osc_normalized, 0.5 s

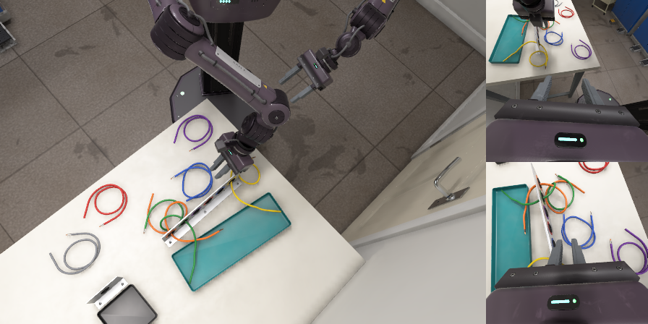R 569 -120 111, 22 -52 -83, -92 -39 0, 17. L 369 125 187, 25 -75 -61, -95 -32 0, 60. Camera 894 -195 1136, -31 14 -94, 17 98 9

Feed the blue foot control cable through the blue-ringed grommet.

[-0.332, -0.217, -0.259, 0.002, -0.002, -0.440, 0.69, 0.000, 0.000, 0.000, 0.000, 0.000, 0.000, -0.08]
